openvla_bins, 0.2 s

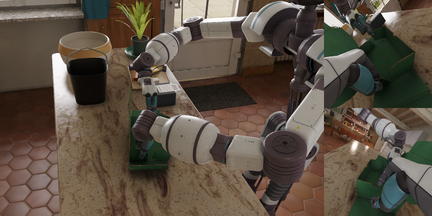R -40 24 1537, 10 97 23, 5 23 -97, 19, tips 21 30 153, 23 85 155, 9 54 93. L -82 184 1345, -18 84 52, 11 54 -83, 0, tips 21 -49 153, 26 -66 154, 9 -55 79. Base. Camera 938, 3 -84 -55

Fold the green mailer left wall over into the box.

128 135 133 128 128 128 31 128 129 128 129 126 128 128 128 128 128 128 128 128 128 128 0 128 128 128 128 128 128 128 128 128 128 128 128
